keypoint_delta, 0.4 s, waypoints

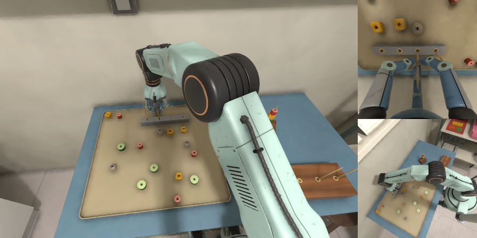R -98 555 499, 0 100 0, -91 1 41, 11, tips 0 -13 146, 12 7 146, -12 7 146. Base. Camera 1469, 0 79 62, 100 0 0

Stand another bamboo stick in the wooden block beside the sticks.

R501511500489500504509500495t500506500i495497501m504498500 B500500500
